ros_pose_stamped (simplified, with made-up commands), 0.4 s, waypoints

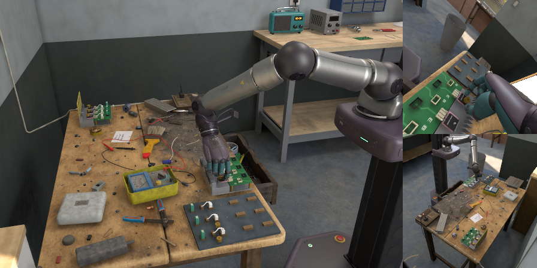R 556 -64 57, 0 0 -100, -11 99 0, 8, tips 8 30 124, 23 61 125, 7 45 67, -10 41 60, -21 41 54. Base. Camera 860 867 714, -22 -86 -46, -97 25 -1
pose: {position: {x: 0.5559, y: -0.0640, z: 0.0568}, orientation: {x: 0.057, y: -0.998, z: -0.002, w: 0.002}}
gripper: {position: 0.0084}
thumb: {thumb_x: 0.0084, thumb_y: 0.0298, thumb_z: 0.1240}
index: {index_x: 0.0230, index_y: 0.0611, index_z: 0.1250}
middle: {middle_x: 0.0068, middle_y: 0.0453, middle_z: 0.0665}
ring: {ring_x: -0.0098, ring_y: 0.0415, ring_z: 0.0596}
little: {little_x: -0.0214, little_y: 0.0407, little_z: 0.0538}
base: {forward: 0.0000, left: 0.0000, turn_left: 0.000}

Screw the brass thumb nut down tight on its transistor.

pose: {position: {x: 0.5559, y: -0.0642, z: 0.0568}, orientation: {x: 0.057, y: -0.998, z: -0.001, w: 0.003}}
gripper: {position: 0.0000}
thumb: {thumb_x: 0.0110, thumb_y: 0.0445, thumb_z: 0.1225}
index: {index_x: 0.0231, index_y: 0.0462, index_z: 0.1219}
middle: {middle_x: 0.0068, middle_y: 0.0453, middle_z: 0.0678}
ring: {ring_x: -0.0098, ring_y: 0.0415, ring_z: 0.0607}
little: {little_x: -0.0209, little_y: 0.0408, little_z: 0.0552}
